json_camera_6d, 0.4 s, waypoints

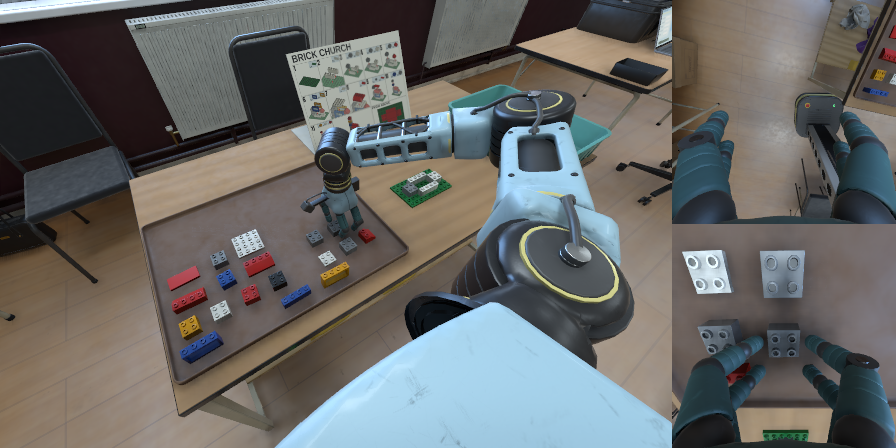R 14 -5 695, 7 60 79, -54 -64 54, 42, tips 18 -29 131, 19 30 131, -19 29 131, -19 -29 131. L -483 205 143, 0 64 77, 72 -53 45, 112, tips 19 66 131, 19 -66 131, -19 -66 131, -19 66 131. Head -44 50. Camera 557, 0 -64 -77
{"right": {"position": [0.014, -0.005, 0.695], "rotation": [-0.838, 0.469, -0.279, -0.540, -0.645, 0.541], "gripper": 0.042, "thumb": [0.018, -0.029, 0.131], "index": [0.019, 0.030, 0.131], "middle": [-0.019, 0.029, 0.131], "ring": [-0.019, -0.029, 0.131]}, "left": {"position": [-0.483, 0.205, 0.143], "rotation": [-0.696, -0.550, 0.462, 0.718, -0.533, 0.447], "gripper": 0.112, "thumb": [0.019, 0.066, 0.131], "index": [0.019, -0.066, 0.131], "middle": [-0.019, -0.066, 0.131], "ring": [-0.019, 0.066, 0.131]}, "head": [-0.769, 0.873]}

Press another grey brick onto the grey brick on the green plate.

{"right": {"position": [0.014, -0.005, 0.695], "rotation": [-0.838, 0.469, -0.279, -0.541, -0.645, 0.540], "gripper": 0.012, "thumb": [0.018, -0.018, 0.129], "index": [0.019, 0.014, 0.128], "middle": [-0.019, 0.015, 0.128], "ring": [-0.019, -0.015, 0.128]}, "left": {"position": [-0.482, 0.205, 0.143], "rotation": [-0.696, -0.550, 0.462, 0.718, -0.534, 0.446], "gripper": 0.112, "thumb": [0.019, 0.066, 0.131], "index": [0.019, -0.066, 0.131], "middle": [-0.019, -0.066, 0.131], "ring": [-0.019, 0.066, 0.131]}, "head": [-0.768, 0.873]}
